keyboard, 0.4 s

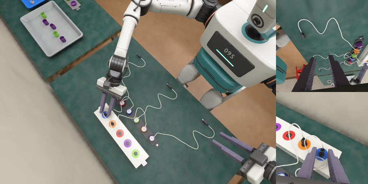R -172 706 138, -31 70 -64, -90 0 44, 30. L 326 625 8, -46 71 54, -77 0 -64, 36. Base. Camera 1562, -1 95 33, 100 1 0

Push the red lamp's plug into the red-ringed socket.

R> d5 r19 w12 e1 l1 L> a13 f1 w20
